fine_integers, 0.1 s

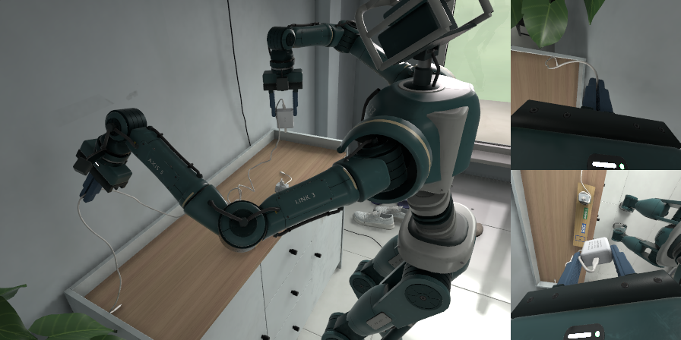R 396 -4 407, -1 2 -100, -90 -43 1, 53. L 595 545 388, 56 30 -77, 82 -9 56, 3. Base. Camera -104 895 809, 49 -71 -50, -84 -53 -8
39649,-440,40717,-26526,16701,319,5264,59463,54545,38766,19670,19765,9544,277,0,0,0

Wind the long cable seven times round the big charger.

39590,-1158,40818,-26452,16816,318,4379,59454,54548,38777,19668,19765,9545,402,1,-3,0
